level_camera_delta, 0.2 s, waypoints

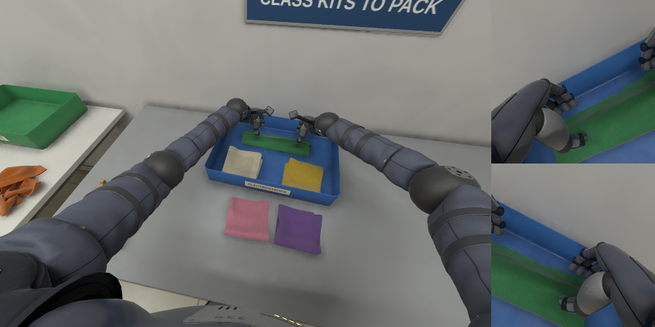R 219 576 592, -21 97 14, 25 -8 96, 44, tips 15 17 124, 21 76 125, 4 76 125, -12 77 122, -28 79 109. L 60 576 631, 25 97 1, -25 8 -97, 44, tips 15 -18 124, 21 -76 126, 4 -76 126, -13 -77 122, -28 -79 109. Base. Head 10 52. Camera 641, 0 79 61, 100 0 0

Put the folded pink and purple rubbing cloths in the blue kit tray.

R500480498501500500501t500500500i500500500m500500500r500500500l500500500 L500480498501500500501t500501500i500500500m500500500r500500500l500500500 B500500500 E500500
